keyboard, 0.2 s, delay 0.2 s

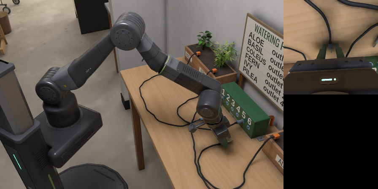R 259 884 787, 33 94 9, -27 0 96, 30. Base. Camera 905, -4 62 78, 100 7 0

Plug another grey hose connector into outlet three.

> x23
